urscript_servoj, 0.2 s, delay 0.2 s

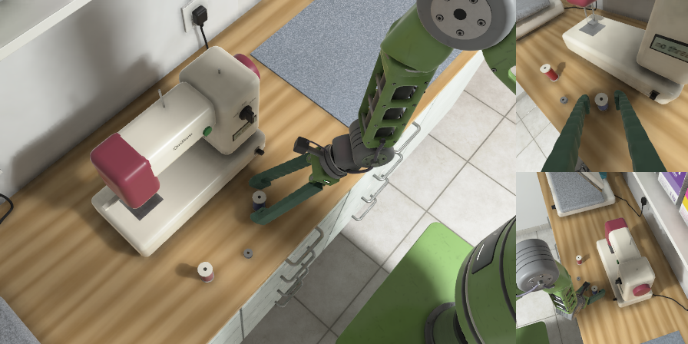R joints -7 60 120 141 39 0, 627 197 43, 44 45 -78, 72 -70 0, 64. Torso joints 179. Camera 347 529 1055, 29 -34 -90, -73 -68 1
servoj([-0.1246, 1.0548, 2.0903, 2.4677, 0.6857, -0.0001])
rq_move(139)
set_torso([0.179])

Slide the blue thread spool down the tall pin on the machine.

servoj([-0.1258, 1.0624, 2.0841, 2.4721, 0.6877, -0.0038])
rq_move(212)
